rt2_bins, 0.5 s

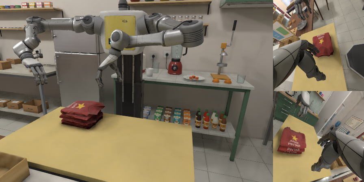R 522 -311 222, 12 25 -96, 45 85 28, 84, tips 10 1 134, 25 101 136, 7 101 136, -11 101 131. L 419 57 233, -11 25 -96, -44 86 27, 85, tips 10 0 134, 25 -101 135, 7 -101 135, -11 -101 132. Base. Camera 1248 423 472, -92 -25 -31, -26 96 2

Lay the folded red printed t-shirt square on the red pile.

0 126 123 131 122 131 115 49 128 128 128 128 128 128 128 128 128 128 128 128 130 161 128 121 126 141 48 128 128 128 128 128 128 128 128 128 128 128 128 128 128 128
